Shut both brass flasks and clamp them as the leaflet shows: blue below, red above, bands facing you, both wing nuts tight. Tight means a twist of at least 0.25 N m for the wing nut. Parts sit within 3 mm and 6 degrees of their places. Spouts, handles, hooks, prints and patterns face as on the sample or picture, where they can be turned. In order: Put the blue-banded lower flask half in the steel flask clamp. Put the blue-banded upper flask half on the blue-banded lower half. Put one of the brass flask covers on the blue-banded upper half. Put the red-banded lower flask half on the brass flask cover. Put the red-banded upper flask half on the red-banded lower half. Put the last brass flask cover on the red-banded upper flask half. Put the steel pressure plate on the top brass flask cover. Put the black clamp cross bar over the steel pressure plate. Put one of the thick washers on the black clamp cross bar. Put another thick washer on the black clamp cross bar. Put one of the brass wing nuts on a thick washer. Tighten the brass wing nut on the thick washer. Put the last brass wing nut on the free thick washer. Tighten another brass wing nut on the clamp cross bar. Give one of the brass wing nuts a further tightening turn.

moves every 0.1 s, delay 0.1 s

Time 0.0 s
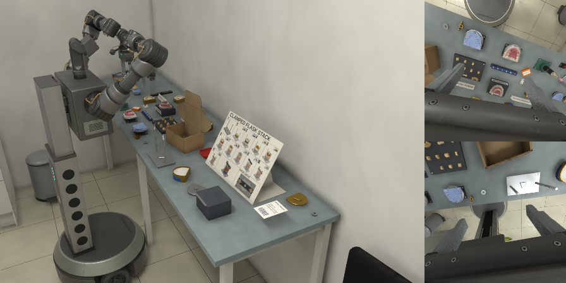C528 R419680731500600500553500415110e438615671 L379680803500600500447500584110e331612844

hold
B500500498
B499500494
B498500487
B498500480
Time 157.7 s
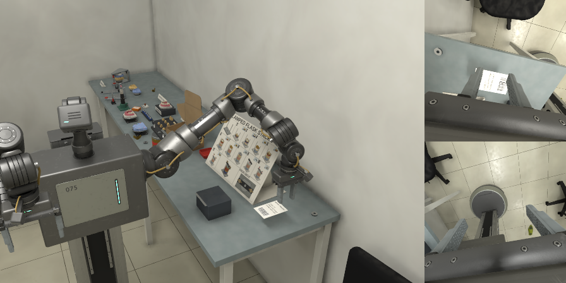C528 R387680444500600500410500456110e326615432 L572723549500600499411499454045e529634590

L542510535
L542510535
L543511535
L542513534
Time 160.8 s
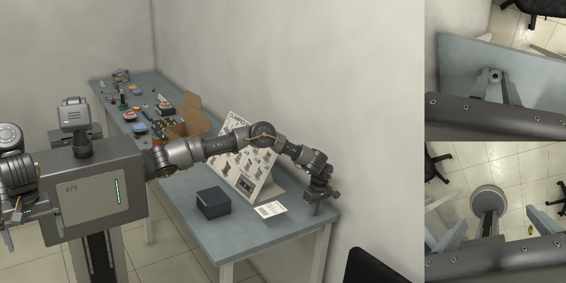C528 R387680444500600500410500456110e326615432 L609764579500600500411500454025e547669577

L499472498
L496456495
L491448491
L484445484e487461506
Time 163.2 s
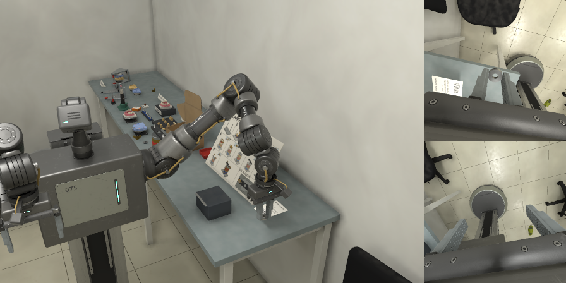C528 R387680444500600500410500456110e326615432 L544712508500600500411501454025e528622566

hold
hold
B499500500
B495500500
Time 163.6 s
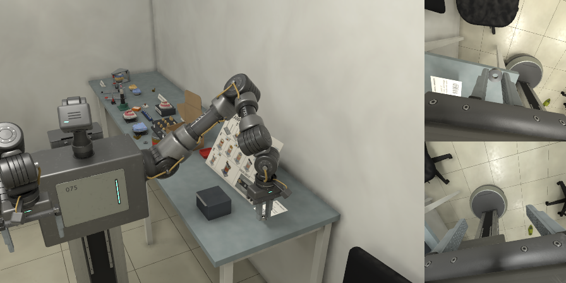C528 R387680444500600500410500456110e326615432 L544712508500600500411500454025e528622566

B489500500
B483500500
B477500500
B472500500
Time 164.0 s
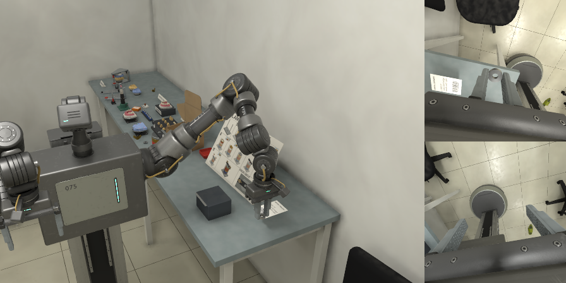C528 R386680447500600500410500456110e324615435 L542712511500600500411500454025e526622570

B467500500
B462500500
B456500500
B451500500
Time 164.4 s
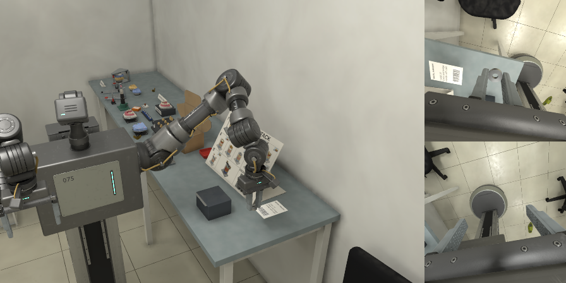C528 R380680460500600500410500456110e318615447 L536712523500600500411500454025e520622582

B447500500
B443500500
B439500501
B437500501
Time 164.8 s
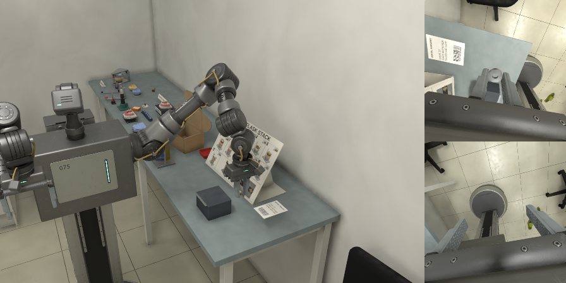C528 R370680480500600500410500456110e308615467 L526712543500600500411500454025e510622602

B433500500
B431500500
B427500500
B427500500
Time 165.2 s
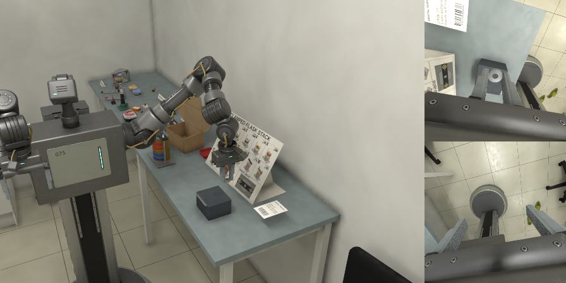C528 R358680505500600500410500456110e296615492 L514712568500600500411500454025e498622627

B425500500
B425500500
B423500501
B423500501
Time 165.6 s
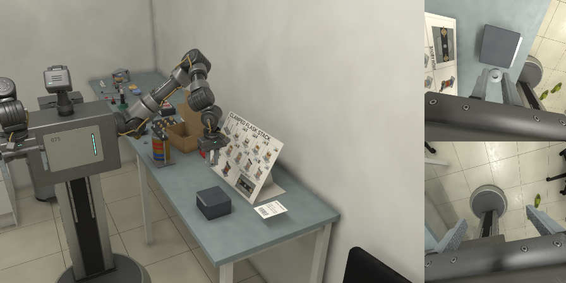C528 R343680533500600500410500455110e282615520 L500712597500600500411500454025e484622655

B424500500
B425500500
B427500500
B429500500
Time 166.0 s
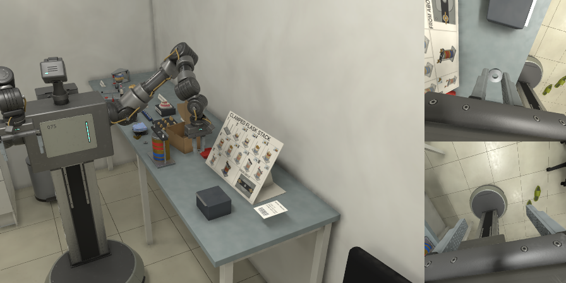C528 R329679562500600500410500455110e267615549 L485711626500600500411500454025e469622684

B431500500
B433500500
B436500501
B440500500
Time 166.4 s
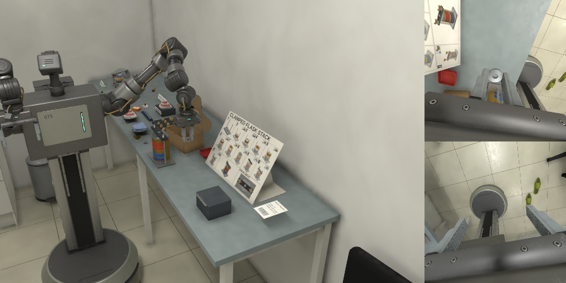C528 R316680588500600500411500455110e254615576 L472712652500600500411500454025e456622711

B443500500
B448500500
B451500501
B457500500
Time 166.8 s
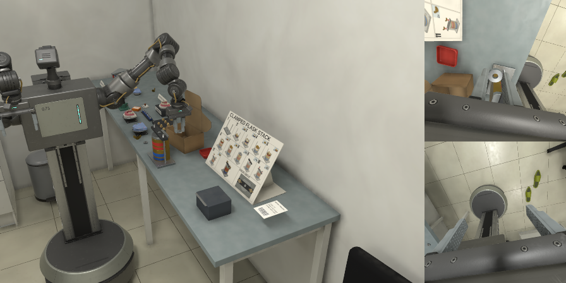C528 R305680610500600500411500455110e243615597 L461712674500600500411500454025e445622733

B462500500
B467500500
B472500500
B478500500
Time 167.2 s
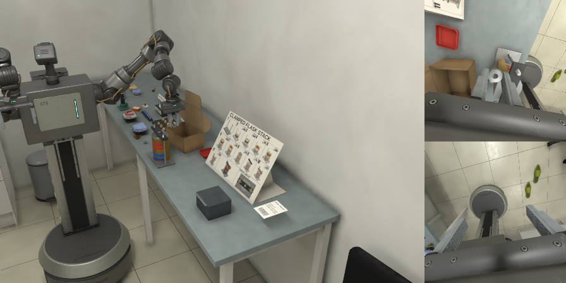C528 R297679626500600500411500455110e236615612 L454711690500600500411500454025e438622748

B484500500
B489500500
hold
hold
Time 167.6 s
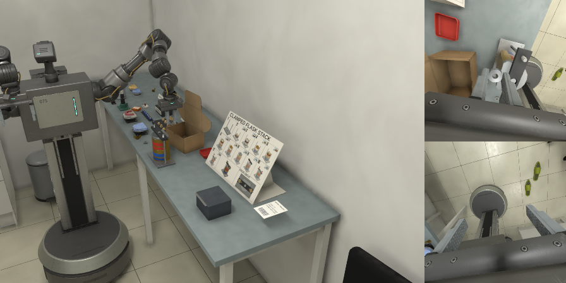C528 R294679632500600500411500455110e232615619 L450711696500600500411500454025e434622754

hold
hold
hold
hold
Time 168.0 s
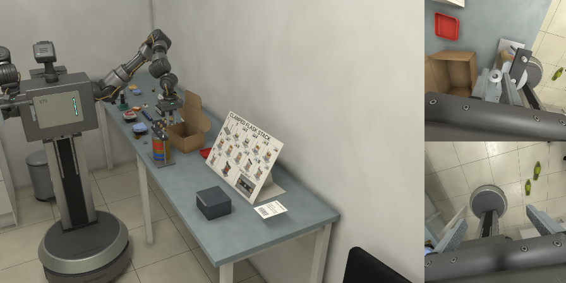C528 R294680632500600500411500455110e232615619 L451712696500600500411500454025e434622754

L493501490
L486503478
L479506468
L477508464e503501468
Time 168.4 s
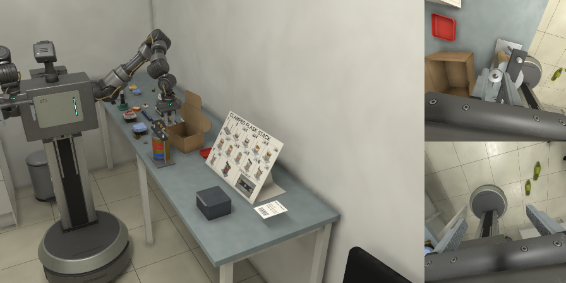C528 R294679632500600500411500455110e232615619 L448712693500600500411500454025e434621751

L484513475e510511477
L493517490e512514489
L499513500e508510498
hold
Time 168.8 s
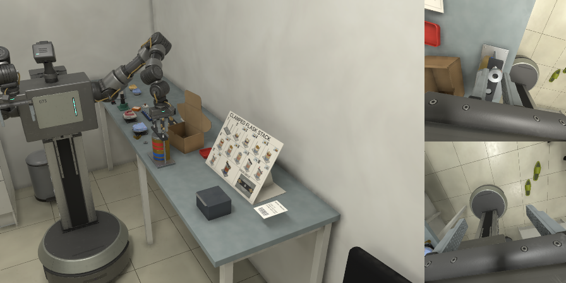C528 R294680632500600500411500455110e232615619 L441717682500600500411500454025e437624741

L500500500
hold
hold
hold
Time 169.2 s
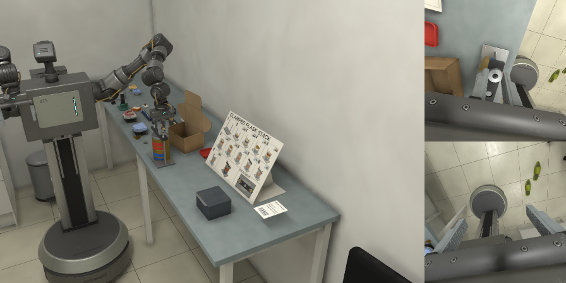C528 R294680632500600500411500455110e232615619 L441718682500600500411500454025e437625741

hold
L501501501
hold
hold
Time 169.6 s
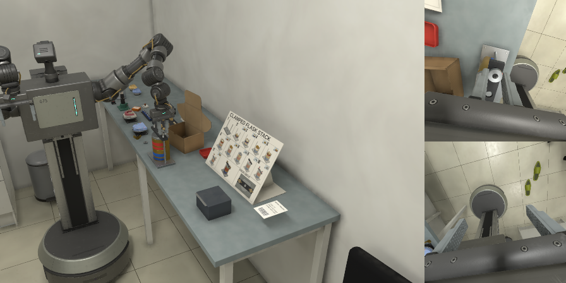C528 R294680632500600500411500455110e232615619 L442719683500600500411500454025e437625741

hold
hold
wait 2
L499501501
L499503500
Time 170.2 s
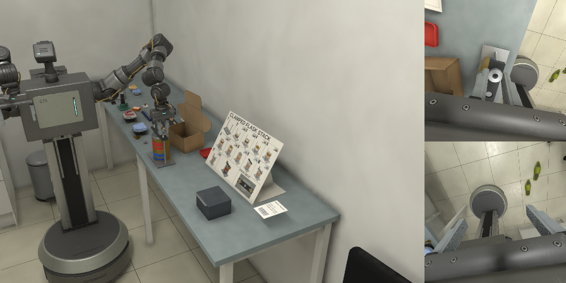C528 R294680632500600500411500455110e232615619 L442719683500600500411500454025e437625741

L500505500
L500506500
L500506500
L500506500
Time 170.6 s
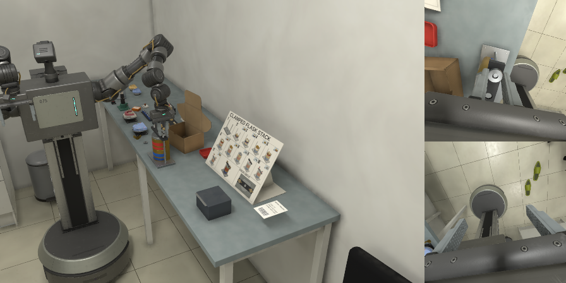C528 R294680632500600500411500455110e232615619 L441721683500600500411500454025e438626741

L500506500
L500506500
L500505500
L500503500
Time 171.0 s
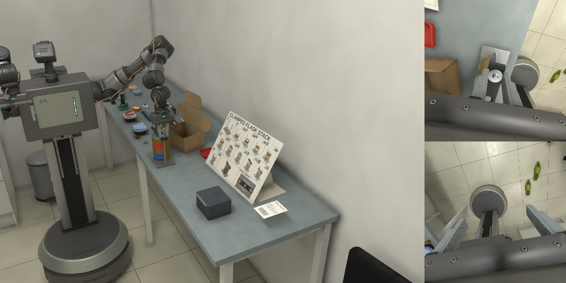C528 R294680632500600500411500455110e232615619 L441723683500600500411500454025e439627740

hold
hold
L500500500
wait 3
L500500500500500500511
hold
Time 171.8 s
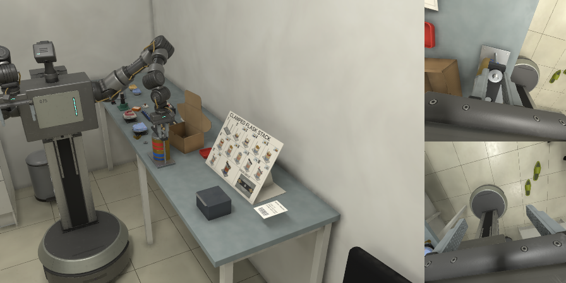C528 R294680632500600500411500455110e232615619 L441723683500600500411500454025e439627740

hold
hold
hold
L500493500
L500484500500500500509
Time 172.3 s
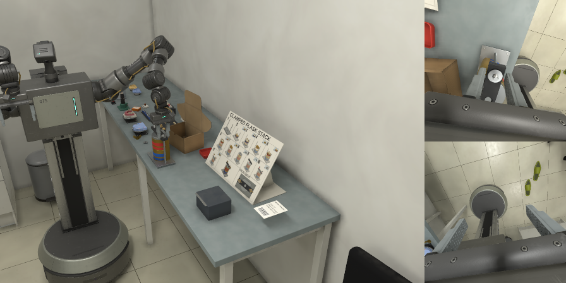C528 R294680632500600500411500455110e232615619 L441723683500600500411500454036e439627740

L500478500
L499478500
L499485501
L500493500
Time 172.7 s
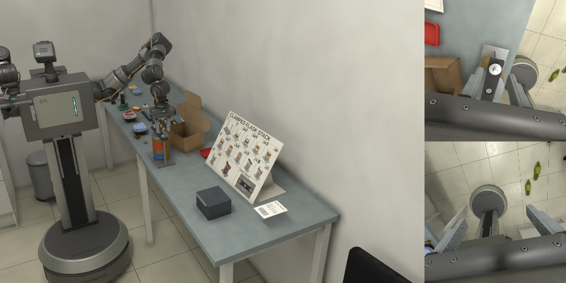C528 R294680632500600500411500455110e232615619 L441715683500600500411500454045e436624742

hold
hold
hold
hold
hold
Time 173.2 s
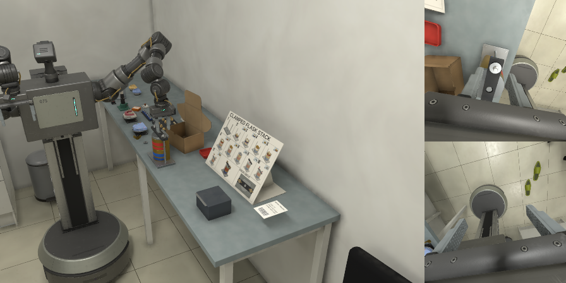C528 R294680632500600500411500455110e232615619 L442714683500600500411500454045e436623742

hold
hold
hold
L499500500
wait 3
B498500500
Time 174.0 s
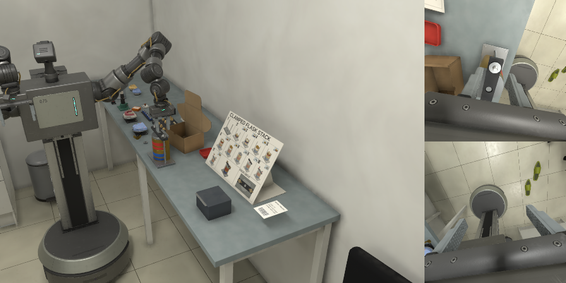C528 R294680632500600500411500455110e232615619 L441714683500600500411500454045e436623742

B491500500
B478500500
B465500500
B454500500
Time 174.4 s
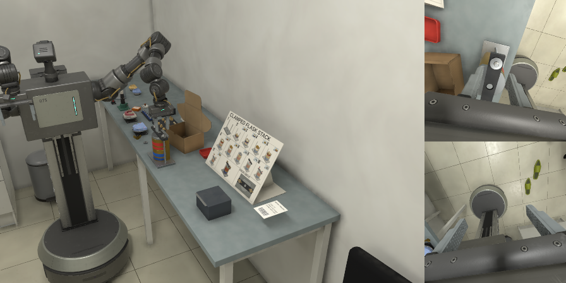C528 R292680636500600501411500455110e231615623 L439715687500600500411500454045e434623746

B445500501
B439500501
B435500501
B434500500
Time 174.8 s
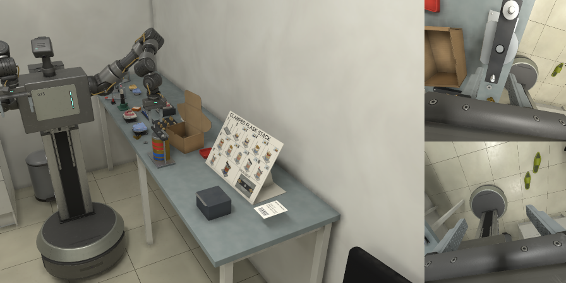C528 R281680658500600500411500455110e221615642 L428715709500600500411500454045e424623766

B437500500
B442500500
B449500500
B459500500
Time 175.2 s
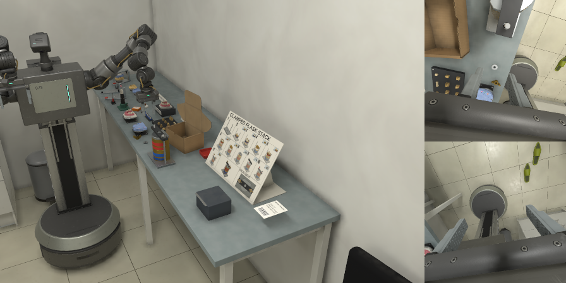C528 R269679682500600500411500455110e209615666 L416714733500600500411500454045e412623790

B471500500
B485500500
hold
hold
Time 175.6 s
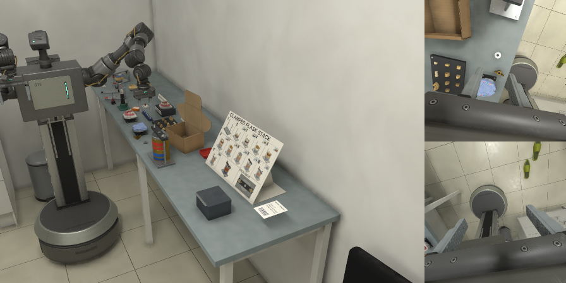C528 R264679692500600499411500455110e203615678 L411714743500600499411500454045e406623801

hold
L500500500
hold
hold
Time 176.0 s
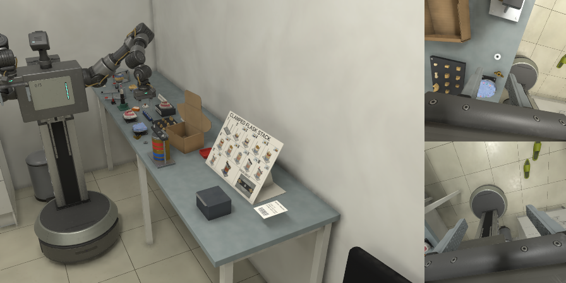C528 R265680691500600500411500455110e203615678 L412715742500600500411500454045e406623801

hold
hold
hold
hold
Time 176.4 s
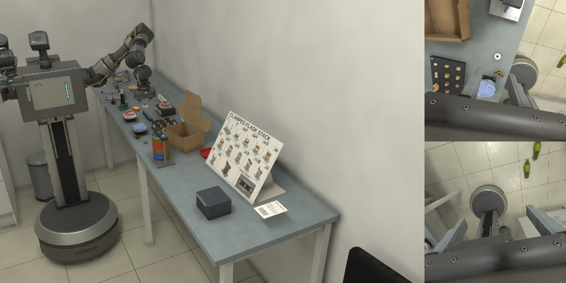C528 R265680691500600500411500455110e203615678 L412715741500600500411500454045e406623801

L497510502
L494523503
L492537504
L492545504
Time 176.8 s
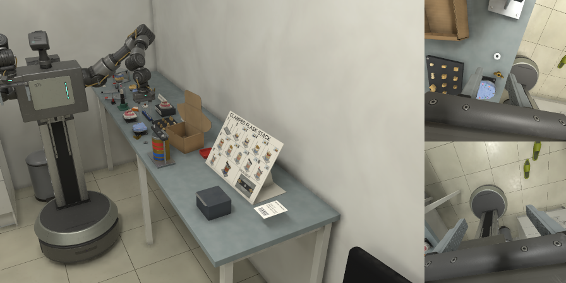C528 R265680691500600500411500455110e203615678 L410720742500600500411500454045e408625800

L491550504
L492551503
L494549502
L496546502
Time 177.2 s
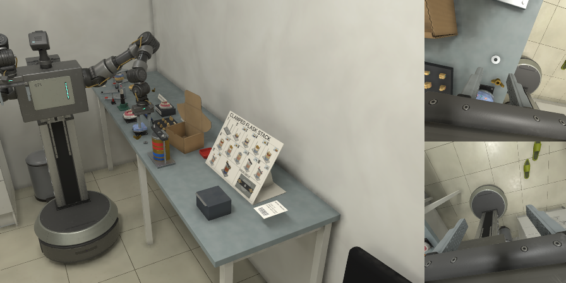C528 R265680691500600500411500455110e203615678 L407741744500600500411500454045e414634795

L498535501
L500524501
L500512500
hold
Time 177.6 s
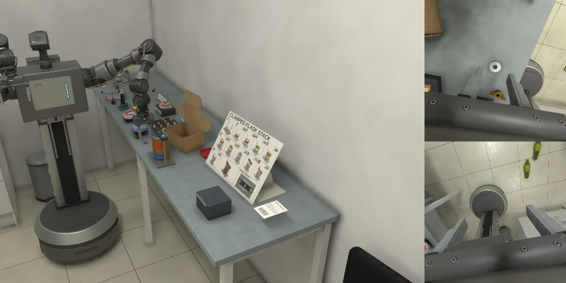C528 R265680691500600500411500455110e203615678 L407754744500600500411500454045e418642789

hold
hold
hold
L500510500
L500520500
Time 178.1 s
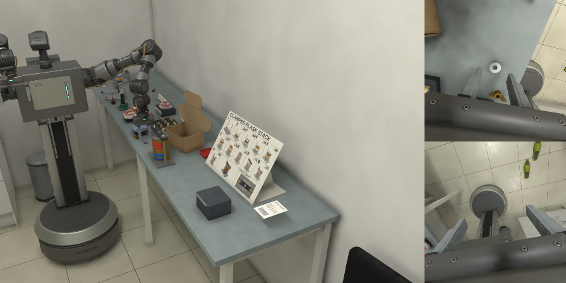C528 R265680691500600500411500455110e203615678 L407755744500600500411500454045e418643789

L500525500
L500521500
L500512500
hold
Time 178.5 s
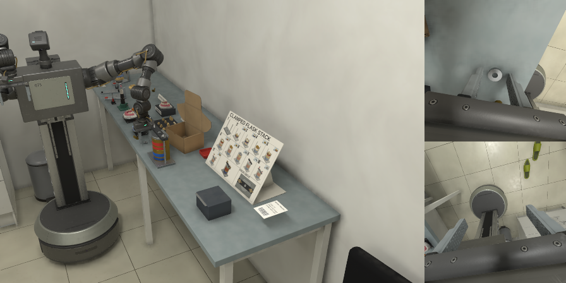C528 R265680691500600500411500455110e203615678 L406764744500600500411500454045e420648785

hold
L499500500500500500465
hold
L500500500
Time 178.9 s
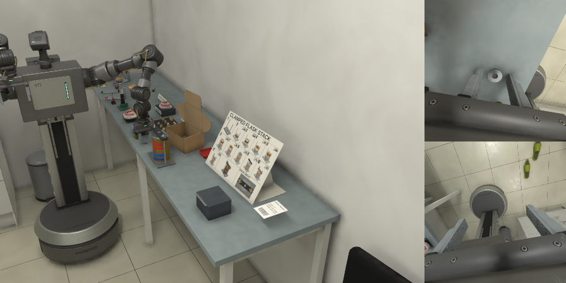C528 R265680691500600500411500455110e203615678 L406764744500600500411500454044e420649785

hold
hold
hold
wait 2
L500489500
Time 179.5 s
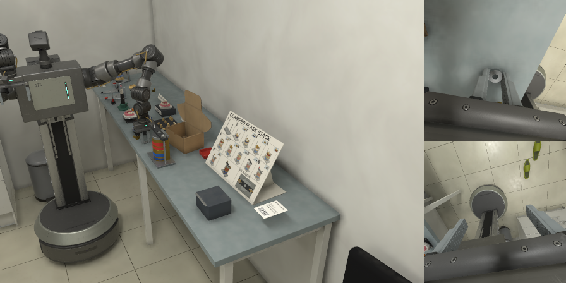C528 R265680691500600500411500455110e203615678 L406764744500600500411500454023e420649784

L500476499
L502462497
L504454494e490474515
L507450488e488473511
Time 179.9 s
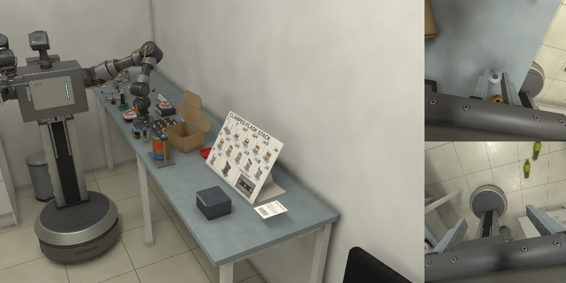C528 R265680691500600500411500455110e203615678 L407756744500600500411500454023e418644788

L510451483
L514454478
L517457474
L519459469e488486484
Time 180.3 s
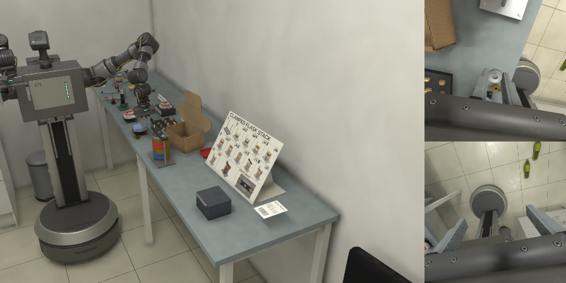C528 R265680691500600500411500455110e203615678 L411736737500600500411500454023e413633791

L520462467e491493480
L521465467e494499478
L519468470e492497476
L515473475e493498478
